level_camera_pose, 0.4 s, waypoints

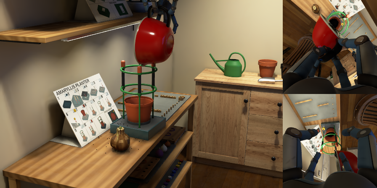R 102 277 2104, -14 97 -22, 23 -18 -96, 109, tips 0 -65 179, 64 0 179, 0 64 179, -64 0 179. L 75 131 1835, -6 100 5, -89 -8 44, 96, tips 0 50 177, 6 0 177, 0 -66 178, -6 0 177. Base. Camera 775, 0 29 96, 100 0 0
R526569776486597478523482404109t500500500i500500500m500500500r500500500 L519533709494600505411492544096t500500500i500500500m500500500r500500500 B500500500

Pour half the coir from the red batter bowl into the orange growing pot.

Rt500501500 L521533708491599506411490544082t500464484i451500449m499564469r549500449
